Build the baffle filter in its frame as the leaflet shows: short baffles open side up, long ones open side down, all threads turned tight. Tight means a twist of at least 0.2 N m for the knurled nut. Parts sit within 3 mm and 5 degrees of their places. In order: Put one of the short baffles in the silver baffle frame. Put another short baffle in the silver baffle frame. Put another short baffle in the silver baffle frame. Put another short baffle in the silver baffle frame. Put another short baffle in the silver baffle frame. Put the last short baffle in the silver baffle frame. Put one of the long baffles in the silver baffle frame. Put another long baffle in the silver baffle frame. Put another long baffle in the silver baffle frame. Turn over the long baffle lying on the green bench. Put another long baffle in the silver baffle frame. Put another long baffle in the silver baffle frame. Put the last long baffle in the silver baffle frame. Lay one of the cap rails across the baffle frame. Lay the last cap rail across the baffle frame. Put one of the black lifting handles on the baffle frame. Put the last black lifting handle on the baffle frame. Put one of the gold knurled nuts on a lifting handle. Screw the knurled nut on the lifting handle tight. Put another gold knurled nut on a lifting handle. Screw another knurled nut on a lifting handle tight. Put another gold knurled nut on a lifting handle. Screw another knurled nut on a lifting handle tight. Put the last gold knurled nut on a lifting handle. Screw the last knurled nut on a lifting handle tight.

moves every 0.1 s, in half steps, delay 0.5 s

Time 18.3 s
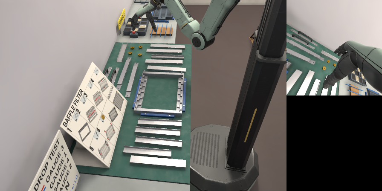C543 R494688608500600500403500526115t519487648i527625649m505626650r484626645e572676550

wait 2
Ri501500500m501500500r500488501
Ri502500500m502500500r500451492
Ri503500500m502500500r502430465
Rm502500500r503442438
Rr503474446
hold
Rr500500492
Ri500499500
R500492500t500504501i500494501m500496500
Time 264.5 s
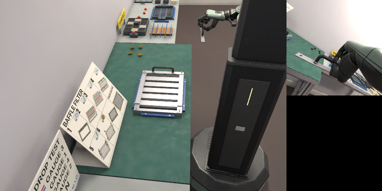C543 R587708639439579511423438517001t522540628i525566631m508554575r487551568e636694547

R498500499 B500500526
B500500530
Rt503509496 B500500534
B500500538
B500500542
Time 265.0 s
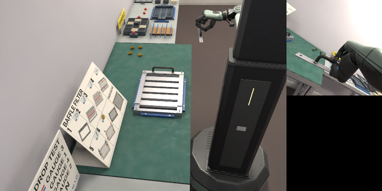C543 R582708637439579509422438513001t522540628i525566631m508554575r487551568e635694548

B500500546
R498498499 B500500549
B500500553
B500500556
B500500558
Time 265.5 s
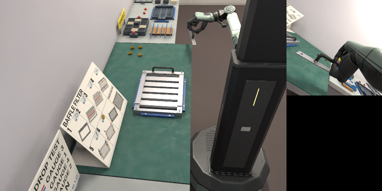C543 R566708630438579501421438503001t523540628i525566631m508554575r487551568e631694548

B500500560
B500500563
B500500565
B500500566
B500500567
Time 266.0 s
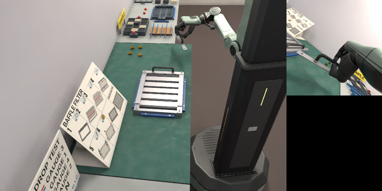C543 R544708614439579489422438487001t523541628i525566631m508554575r487551568e625694548

B500500569
B500500570
B500500569
B500500569
B500500569
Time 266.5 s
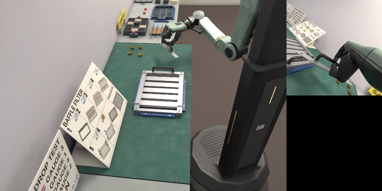C543 R523708590444579474428438468001t523541628i525566631m508554575r487551568e617694546

B500500568
B500500567
B500500566
B500500564
Rt501509497i502492496 B500500562
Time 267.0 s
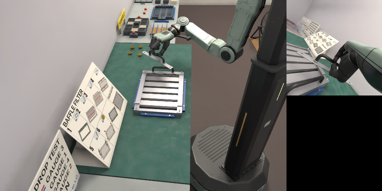C543 R507708559453579460439438450001t523541628i525566631m508554575r487551568e610694541

B500500560
B500500558
B500500555
B500500552
B500500548
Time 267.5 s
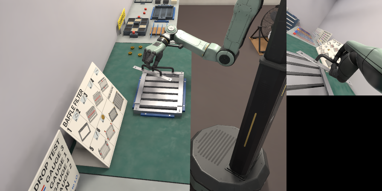C543 R500708526465579450454438436000t523541628i525566631m508554575r487551568e604694535

B500500544
B500500541
B500500537
B500500533
B500500529
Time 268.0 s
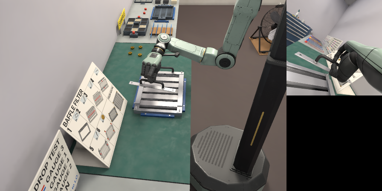C543 R501708498477579443469438428000t523541628i526566631m508554575r487551568e600694529

R500498503 B500500524
B500500519
B500500515
B500500511
B500500506
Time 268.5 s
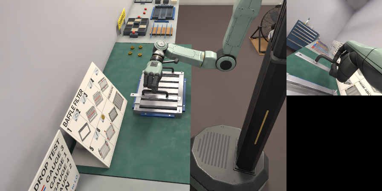C543 R505708479485579440479438424000t523541628i526566631m508554575r487551568e599694525

hold
hold
hold
R497522500
R492544501
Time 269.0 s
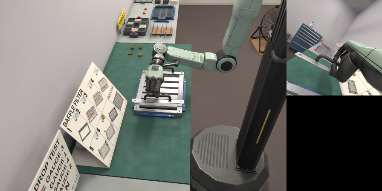C543 R507708472489579439484438423000t523541628i526566631m508554575r487551568e598694522

R490556503500502500500
R490558503
R496548502
R497532500
R499516502
hold
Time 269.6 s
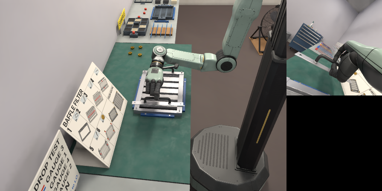C543 R507713472489579439484438423000t523541628i526566631m508554575r487551568e598694522

hold
hold
R501500498
hold
hold
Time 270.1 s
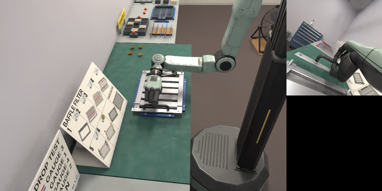C543 R505724472488579439484438423000t523541628i526566631m508554575r487551568e597694522

hold
R504500515497502500500
R509502529497504500500
R511502533498504499500
R509502526498504499500
R504502515
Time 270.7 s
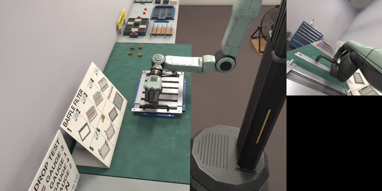C543 R505724472488579440484438423000t523541628i526566631m508554575r487551568e597694522

R499502504
R499504502
R500506500
R500506500
R500506500
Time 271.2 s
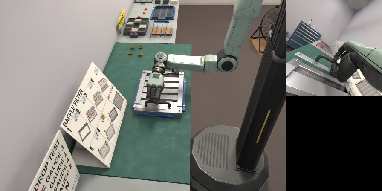C543 R507725479486577438481437425000t523541628i526566631m508554575r487551568e600694523

R500504500
R500502500
R500502500
hold
hold
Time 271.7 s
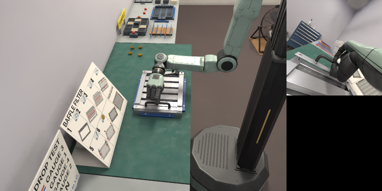C543 R507726479486578438481437425000t523541628i526566631m508554575r487551568e600694523

hold
R502502501
R502506501
R500508500
R500508500
R500506500
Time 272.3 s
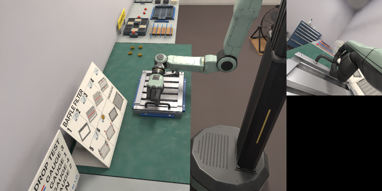C543 R507727479487578438481437425000t523541628i526566631m508554575r487551568e600694523

R500504500
R500502500
hold
hold
R500502500t501504498i500496498
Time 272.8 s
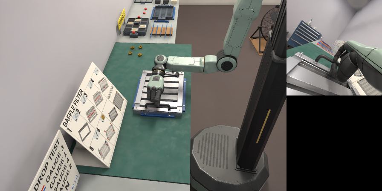C543 R507729479487578438481437425000t523541628i526566631m508554575r487551568e599694523

Rt500499500i500499500
R499500502500502500500i500501500
Rt500499500
R500502503t500499500i500501499
R500500503t500499500
R502494501t500495500i500505499m500500501r500500501
R500484500t500492502i498511500m500499506r500498505
R497470505500502500500t500490502i498514499m500499507r500497508
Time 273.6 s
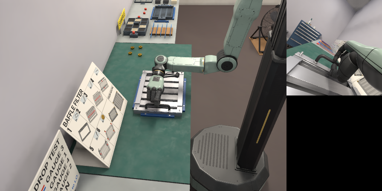C543 R507730479486578439480437425002t523540628i525568632m508554575r487551568e600694523

R490462517503508500500t500490502i498512500m500500507r500498508
R474476550507522497500t500494500i499506500m500500507r500499506
R458494580510536497500t500498498i499502500m500499506
R449500596511542495500t500501498m499499505r500500502
R448502601512544494500
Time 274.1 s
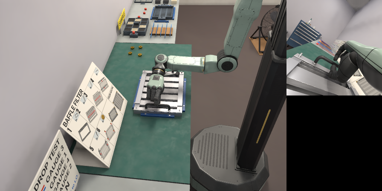C543 R507727480486578439480437425013t522533629i524577631m508553579r487550571e600694523

R450502604512546494500t500501500m500500501
R453502607513546492500
R456502606511544491500
R458502610511544491500
R460502611511546491500
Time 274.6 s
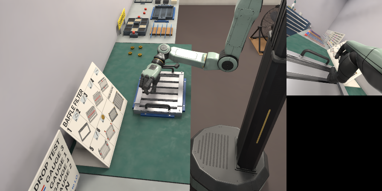C543 R496723499473583451457444429023t522527629i523585630m508552589r487548579e602694524

R463502611510546490500
R467502612508544489500
R469502613508544489500
R470502614506546487500
R475502615506546487500
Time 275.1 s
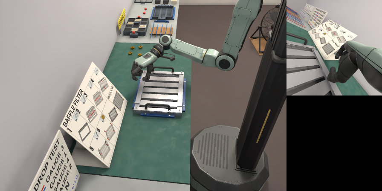C543 R484724530464589473426455449022t522527629i522585630m508552589r487548579e600694526

R477502616505544486500
R481502617503544485500
R483502618502546487500
R484502619502548487500
R487502618500548486500
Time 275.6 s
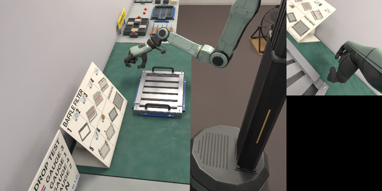C543 R475725562468594492407467483022t522527629i522585630m508552589r487548579e594693531

R487502618499548487500
R490502621498548486500
R493504620496548485500
R494508616495548487500
R496514610495546489500
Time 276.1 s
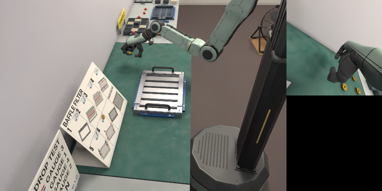C543 R471726595480598503405480525022t522527629i522585630m508552589r487548579e583689540

R498522592497538490500
R501530572496530492500
R501534547498522496500
R499534522501512498500
R501524506
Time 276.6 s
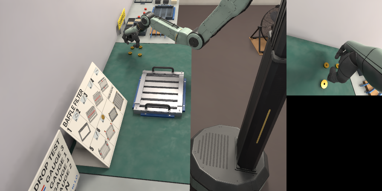C543 R470728628495600503424494565022t522527629i522585630m508552589r487548579e567679555

hold
hold
hold
hold
hold
